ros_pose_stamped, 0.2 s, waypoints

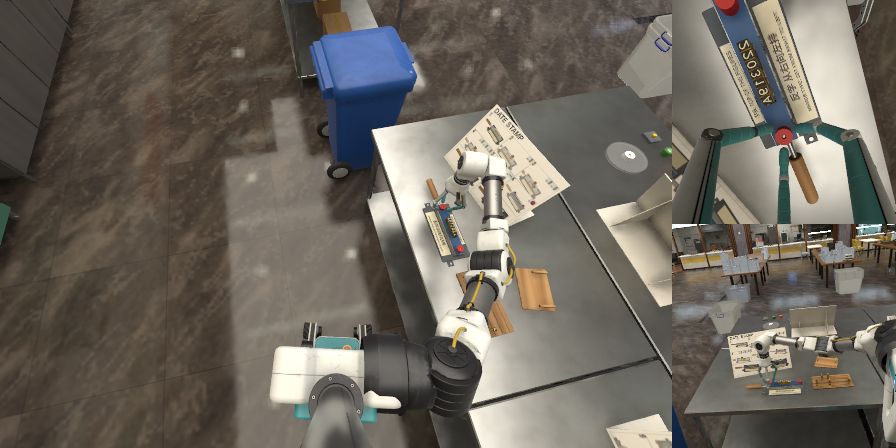R 648 -426 900, -1 0 -100, 60 80 0, 37, tips 0 -25 199, 22 12 199, -21 12 199. Base. Camera 39 -8 1996, 42 2 -91, 4 -100 -1
pose: {position: {x: 0.6476, y: -0.4261, z: 0.9002}, orientation: {x: -0.319, y: -0.948, z: 0.001, w: 0.003}}
gripper: {position: 0.0369}
thumb: {thumb_x: 0.0000, thumb_y: -0.0251, thumb_z: 0.1990}
index: {index_x: 0.0217, index_y: 0.0125, index_z: 0.1991}
middle: {middle_x: -0.0212, middle_y: 0.0123, middle_z: 0.1991}
base: {forward: 0.0000, left: 0.0000, turn_left: 0.000}

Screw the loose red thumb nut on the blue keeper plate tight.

pose: {position: {x: 0.6476, y: -0.4256, z: 0.9003}, orientation: {x: 0.034, y: -0.999, z: 0.001, w: 0.001}}
gripper: {position: 0.0371}
thumb: {thumb_x: 0.0000, thumb_y: -0.0249, thumb_z: 0.1989}
index: {index_x: 0.0218, index_y: 0.0124, index_z: 0.1990}
middle: {middle_x: -0.0207, middle_y: 0.0124, middle_z: 0.1992}
base: {forward: 0.0001, left: 0.0000, turn_left: 0.000}
